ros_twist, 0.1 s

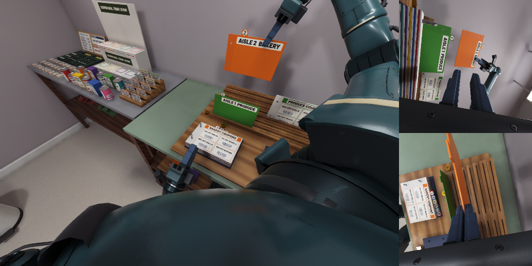R 413 -570 364, 31 14 -94, 41 -91 0, 2. L 327 -188 117, 41 -84 36, -13 34 93, 18. Base. Head -35 49. Camera 93 -45 514, 54 -38 -75, -58 -81 0

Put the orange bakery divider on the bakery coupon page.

right_twist: {linear: {x: -0.061, y: 0.153, z: -0.057}, angular: {x: 0.63, y: 0.29, z: -0.01}}
right_gripper: {position: 0.000}
left_twist: {linear: {x: 0.020, y: 0.040, z: 0.050}, angular: {x: -0.30, y: -0.27, z: 0.01}}
left_gripper: {position: 0.018}
cmd_vel: {linear: {x: 0.000, y: 0.000}, angular: {z: 0.00}}
head: {pan: 0.00, tilt: 0.00}
